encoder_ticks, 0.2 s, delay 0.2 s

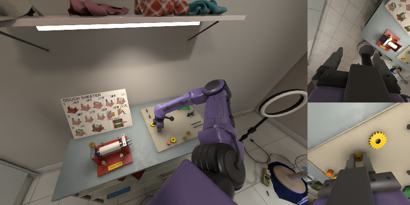R joints 120 66 22 105 -72 -57 -8, 425 -399 23, 0 0 -100, 82 -57 0, 26. L joints 154 18 16 67 13 -111 43, 550 301 475, 0 0 -100, 0 -100 0, 94. Torso joints 796. Base. Head -42 42. Camera 112 -56 718, 55 -50 -67, -67 -74 0
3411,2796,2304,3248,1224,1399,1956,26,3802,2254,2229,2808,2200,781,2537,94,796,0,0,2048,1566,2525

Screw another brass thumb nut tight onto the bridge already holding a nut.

3595,2862,2256,3316,1284,1243,1997,0,3803,2254,2229,2807,2201,780,2537,94,795,0,0,2048,1566,2525
